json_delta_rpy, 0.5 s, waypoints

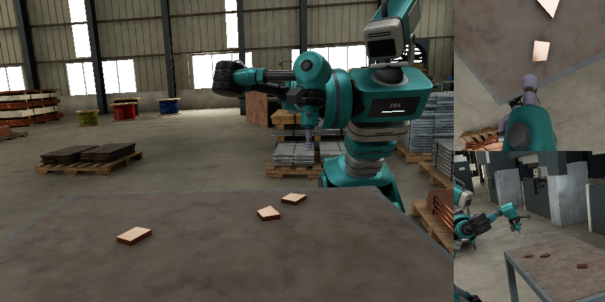R 377 -319 965, 22 -10 -97, -37 -93 1, 40. Camera 1122 -508 1127, -98 1 -20, 2 100 -5

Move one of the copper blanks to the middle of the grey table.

{"arm": {"position": {"x": 1.8, "y": -31.0, "z": -46.9}, "rotation": {"roll": 1.2, "pitch": -3.3, "yaw": -11.1}}}
